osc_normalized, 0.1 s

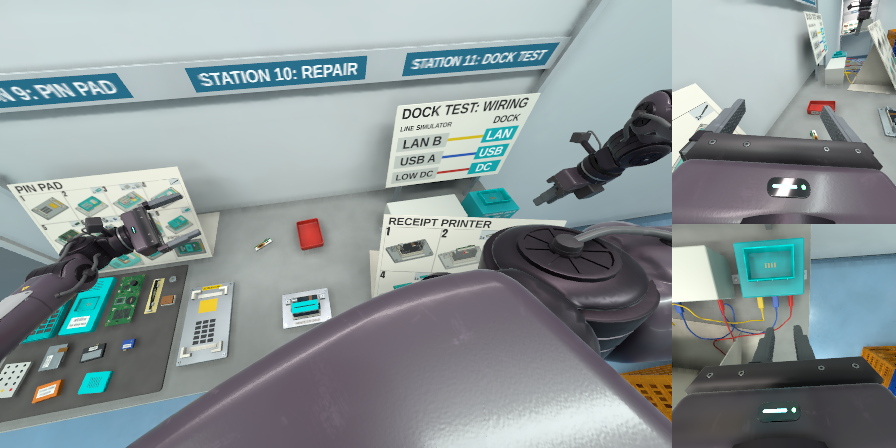R 165 -749 208, 15 -6 -99, -34 -94 1, 27. L 622 122 212, 9 -99 -7, -96 -7 -28, 110. Base. Camera 116 -39 689, 48 -29 -83, -51 -86 0

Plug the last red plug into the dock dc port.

[0.001, -0.001, 0.005, 0.000, 0.000, 0.000, 0.51, 0.000, 0.000, 0.000, 0.000, 0.000, 0.000, -1.00, 0.000, 0.000, 0.000]
